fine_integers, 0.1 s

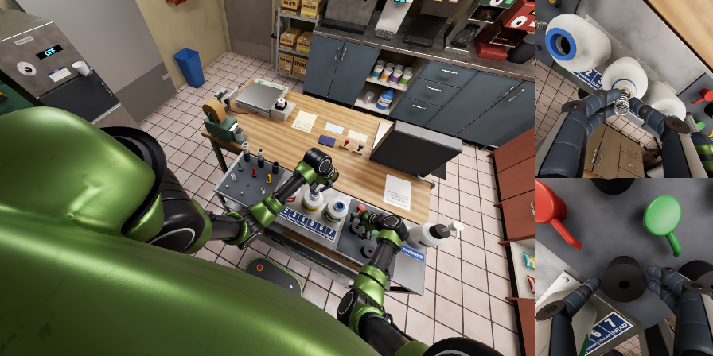R 518 -250 32, -1 -1 -100, -60 -80 1, 63, tips 0 -41 145, 12 39 147, -12 39 146. L 526 4 198, -5 3 -100, 55 -83 -6, 10, tips 0 14 145, 12 -12 146, -12 -13 146. Base. Camera 93 31 933, 44 24 -86, 48 -88 0
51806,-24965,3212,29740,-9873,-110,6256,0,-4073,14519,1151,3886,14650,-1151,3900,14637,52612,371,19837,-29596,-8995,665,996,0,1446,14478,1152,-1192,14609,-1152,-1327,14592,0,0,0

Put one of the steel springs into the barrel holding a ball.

51823,-24964,3210,29737,-9876,-109,6325,0,-4055,14520,1152,4006,14648,-1152,3935,14640,52609,355,19645,-29595,-8995,665,0,0,212,14017,1151,-162,14154,-1151,-159,14115,-15,12,0
